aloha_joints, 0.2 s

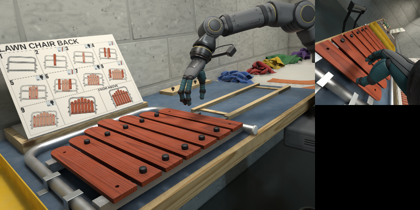R joints -45 32 19 68 11 50 -36, 301 510 95, 0 0 -100, 0 100 0, 54, tips 12 6 104, 20 73 105, 5 73 105. Torso joints 428. Base. Camera -163 1063 289, 72 -64 -27, -68 -73 -10
[-0.791, 0.558, 0.336, 1.182, 0.188, 0.867, -0.626, 0.67, 0.012, 0.006, 0.104, 0.020, 0.073, 0.105, 0.005, 0.073, 0.105, 0.428, 0.000, 0.000, 0.000]

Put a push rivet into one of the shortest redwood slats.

[-0.751, 0.501, 0.332, 1.251, 0.209, 0.848, -0.624, 0.54, 0.012, 0.011, 0.104, 0.020, 0.067, 0.105, 0.005, 0.066, 0.105, 0.428, 0.000, 0.000, 0.000]
